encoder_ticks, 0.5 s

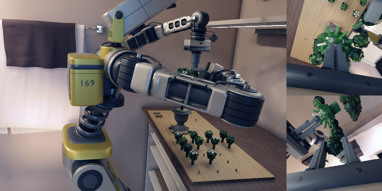R joints 79 54 -82 114 -13 36 26, 382 -7 1101, -9 100 -4, -34 -7 -94, 33. L joints 114 24 -87 89 -68 103 -17, 427 75 1122, 0 0 -100, -100 -9 0, 4. Torso joints 387. Base. Camera -163 -886 1255, 33 91 -25, 94 -33 6
2941,2666,1113,3347,1904,2456,2343,33,3350,2322,1061,3059,1278,3222,1854,4,387,0,0,2048

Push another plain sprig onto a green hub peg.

2949,2661,1108,3344,1899,2451,2352,32,3350,2322,1061,3059,1279,3222,1854,0,387,0,0,2048
